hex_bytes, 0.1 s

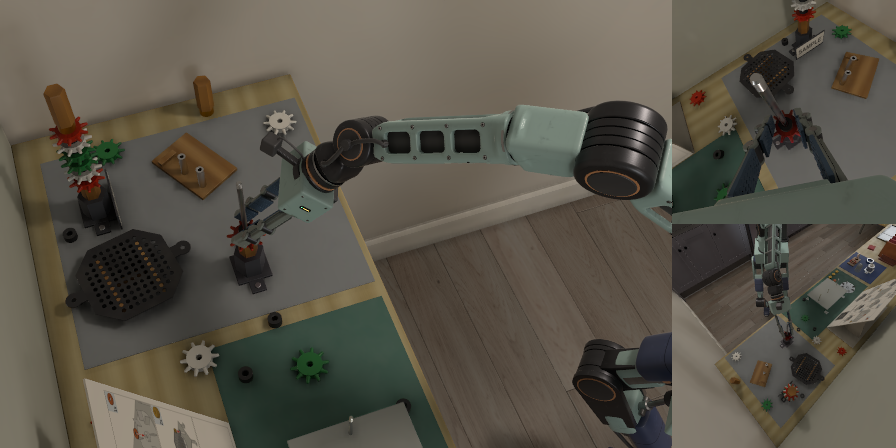R -139 1182 807, -64 77 3, 4 -1 100, 36. Base. Camera 2111, 0 83 56, 100 0 0

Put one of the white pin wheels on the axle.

7D97F777B800800800BD6800800800
